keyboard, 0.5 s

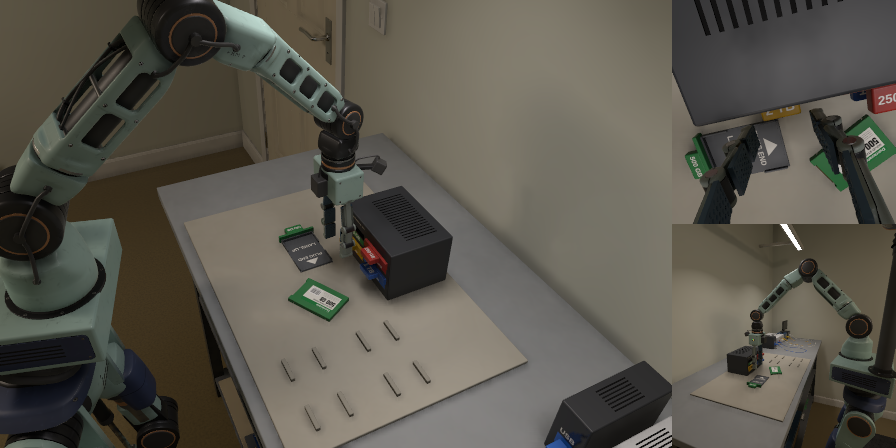R 10 764 908, 1 100 0, 47 0 -88, 59. Base. Camera 846, 1 62 78, 100 -1 0

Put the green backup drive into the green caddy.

> a26 f3 s30 q39 z31
